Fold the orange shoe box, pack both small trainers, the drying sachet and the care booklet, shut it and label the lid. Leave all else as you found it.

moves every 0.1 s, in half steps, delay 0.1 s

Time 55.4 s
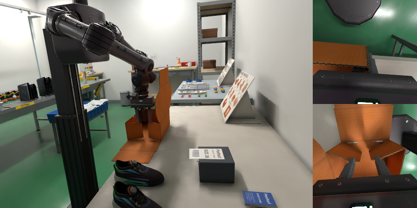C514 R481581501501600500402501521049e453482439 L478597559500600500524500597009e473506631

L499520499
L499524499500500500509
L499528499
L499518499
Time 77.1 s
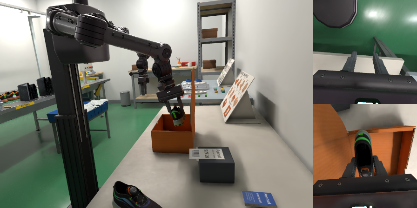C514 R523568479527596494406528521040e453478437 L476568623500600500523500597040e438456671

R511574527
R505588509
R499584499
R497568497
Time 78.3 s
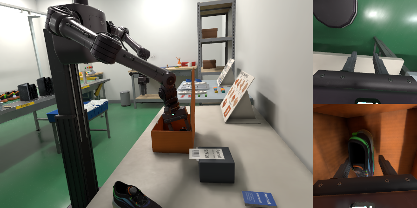C514 R526594484527596494406528521067e456490448 L476568623500600500523500597040e438456671

hold
hold
R496500498
R494500497 L497498497
hold
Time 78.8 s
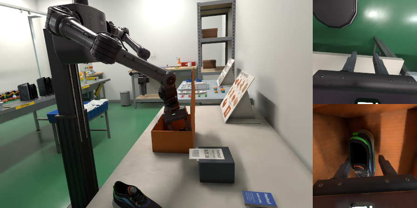C514 R526594484527596494406528521067e455490447 L476568623500600500523500597040e438456671

hold
hold
R496454498e503474486
R496408498e501456472
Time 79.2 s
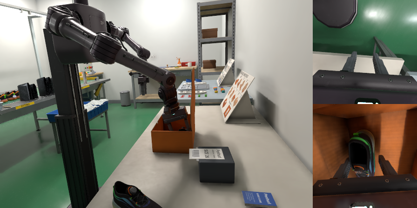C514 R525591484527596494406527521067e455488446 L477568623500600500523500597040e438456671

R496394493501504499500e497454467
R485406487503508500519 L496498498
R466430469504522502500
R446458449506538503500
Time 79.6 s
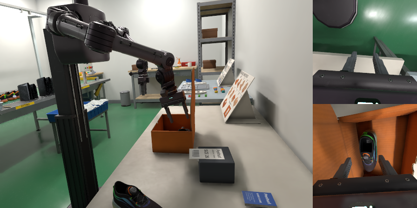C514 R522571481526596493408527530067e452480437 L476568623500600500523500597040e438456671

R428482433507548505500
R421492426508554503500
R417496424508556503500
R414498424508556503500e433486456
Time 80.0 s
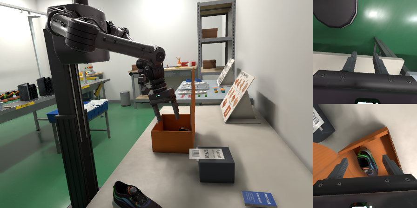C514 R506569465520597490427522564086e438479426 L476568622500600500523500597040e438456671

R419496425508556503500 L497498500
R419496425510556505500
R417498427510556505500 L499498499
R416498425508556503500
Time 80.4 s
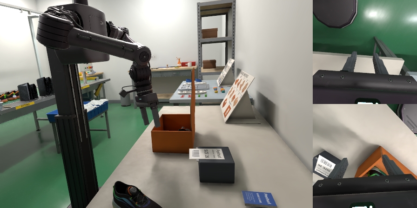C514 R488568449513599489461515591086e421475417 L476568622500600500523500597040e438456671

R417496427508556503500
R416498428510554505500
R418498428510554505500 L497498500
R417496430508556503500
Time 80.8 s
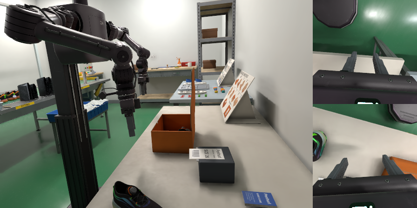C514 R470568432506600492501508600086e403469413 L476567622500600500523500597040e438456671

R417496430508556503500 L499498499
R418498428508554503500
R423500430508554503500
R428510439508550503500
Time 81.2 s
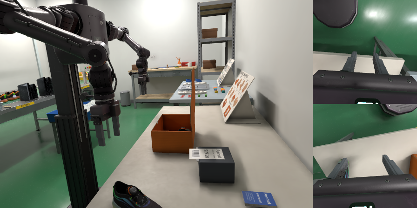C514 R452568416501600497543502590086e388461413 L476567622500600500523500597040e438456671

R452542460506532503500
R477568481503514500500
R493550495500504500500
R497516500
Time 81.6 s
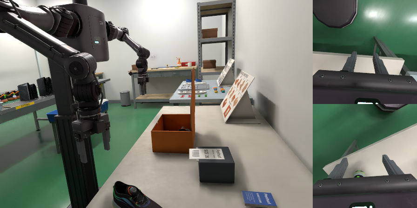C514 R446578411500600500556500583086e388462413 L476567622500600500523500597040e439456671

hold
hold
hold
hold
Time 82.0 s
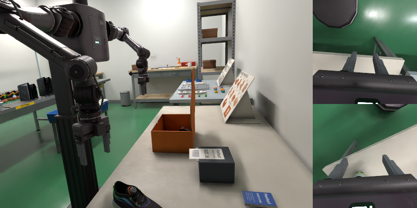C514 R446578411500600499556501583086e388462413 L476567622500600500523500597040e438456671

hold
R501498501 L500500503
hold
R500498503
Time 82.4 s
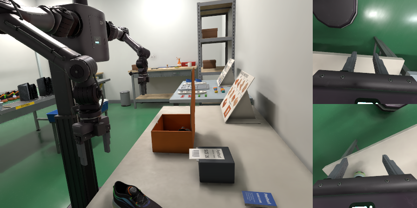C514 R446578411500600499556501583086e388462413 L476567622500600500523500597040e438456671

hold
hold
B503498500
B511493500
B522485500
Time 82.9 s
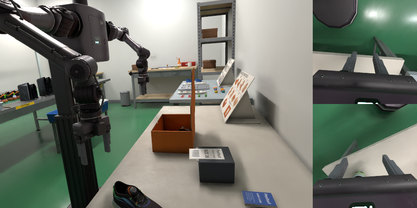C514 R446578411500600499556501583086e389462413 L476567622500600500523500597040e439456671

B533478499
B542473499
B547470499
B548469500
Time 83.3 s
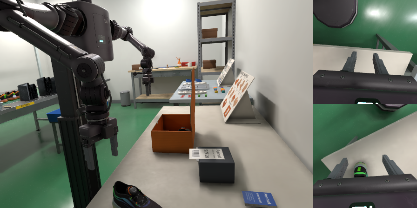C514 R459578397500600499556501583086e404462397 L490567608500600500523500597040e455456654

B545470500
B539474499
B531479499
B521486500
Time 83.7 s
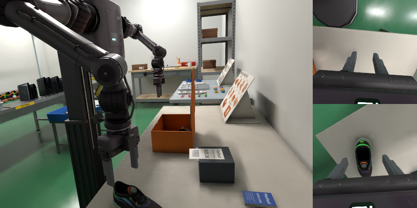C514 R475579379499600500557500582086e418462381 L506567590500600500524500597040e469456639

B510494500
hold
hold
hold
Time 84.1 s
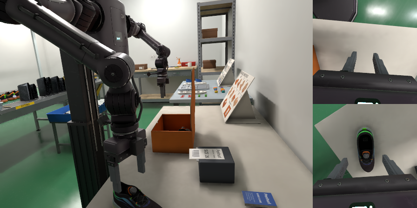C514 R478578376500600500557501582086e420461379 L509567588500600500524500597040e470456637

hold
hold
hold
hold
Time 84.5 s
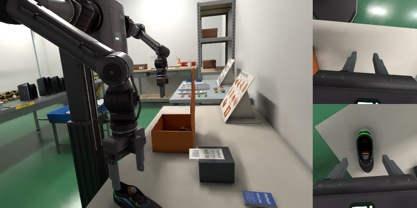C514 R478578376500600500557501582086e420462379 L509567588500600500524500597040e471456637

hold
hold
R497536503
R499572501500502500500
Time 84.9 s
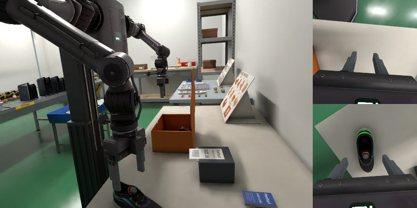C514 R478579376500600499557501582086e421463379 L509567588500600500524500597040e471456637

R499578501
R497564500
R497542500
R496524501
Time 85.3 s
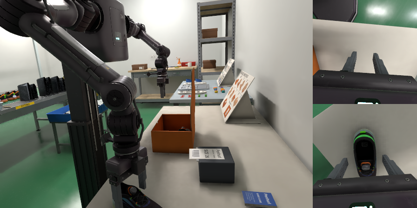C514 R478594376499600500557501582086e427469379 L509567588500600500524500597040e471456637

R497510503
L499500501
hold
R500498500501500499460
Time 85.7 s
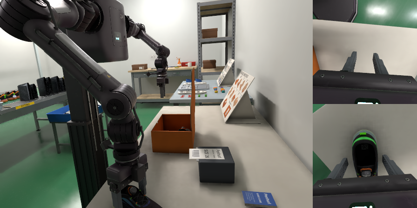C514 R477597377500600500557501582086e428471379 L509567588500600500524500597040e471456637

R499498501501500499460
R497498500500500500460
hold
R499500501500500500460
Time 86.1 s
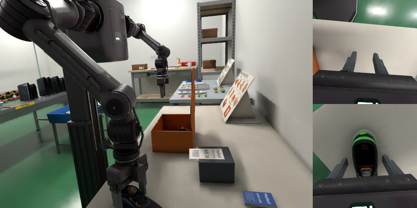C514 R477597376500600500557500582075e428471379 L509567588500600500524500597040e471456637

R499500501500500500470
hold
hold
R499498501
